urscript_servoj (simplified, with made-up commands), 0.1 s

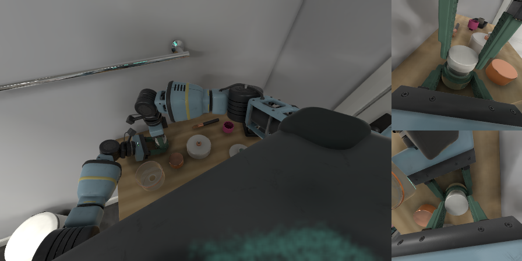R joints 87 18 -82 78 70 -87 -20, 528 -80 62, 0 0 -100, 98 -20 0, 49. L joints 55 -3 -27 48 82 -71 90, 529 -75 14, -7 -92 -39, -100 8 0, 61. Torso joints 469. Base. Head -30 52. Camera 137 -38 581, 53 -31 -79, -50 -86 0
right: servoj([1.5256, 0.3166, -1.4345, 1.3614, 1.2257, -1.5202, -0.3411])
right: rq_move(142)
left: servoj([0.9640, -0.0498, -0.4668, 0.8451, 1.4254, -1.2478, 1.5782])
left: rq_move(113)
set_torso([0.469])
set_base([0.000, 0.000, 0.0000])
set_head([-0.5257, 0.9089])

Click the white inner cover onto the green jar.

right: servoj([1.5299, 0.3138, -1.4435, 1.3564, 1.2304, -1.5130, -0.4625])
right: rq_move(165)
left: rq_move(136)
set_base([0.000, 0.000, -0.0001])
